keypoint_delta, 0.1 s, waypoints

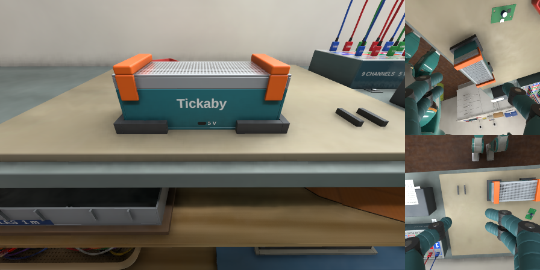R 163 -147 218, 0 100 0, -100 0 0, 51, tips 0 -41 146, 12 27 147, -12 27 147. L -121 -59 227, 57 81 -15, 47 -16 87, 91, tips 0 55 146, 12 -53 147, -12 -53 147. Base. Head 0 33. Camera 118, 0 55 83, 100 0 0

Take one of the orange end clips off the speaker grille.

R500500500492499500508500500t500508500i500498500m500498500 L496517492506492514524488495t500500500i500499500m500499500 B500500500 E500499
